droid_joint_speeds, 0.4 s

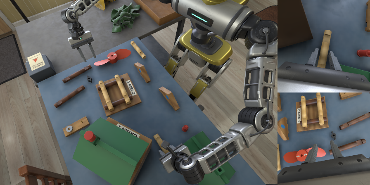R joints 77 70 -79 83 -67 75 -66, 481 -352 115, 13 48 -87, 96 -26 0, 42. L joints 57 37 -53 60 -89 89 -89, 525 230 17, -11 -50 -86, -98 22 0, 35. Torso joints 357. Base. Camera 673 261 771, -31 -37 -88, -72 69 -4

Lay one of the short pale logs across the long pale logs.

[0.00, 0.01, 0.00, 0.01, 0.00, 0.00, 0.00, 0.62, -0.04, 0.11, 0.04, 0.28, 0.01, -0.07, 0.35, 1.00, 0.000, 0.000, 0.000, 0.000]
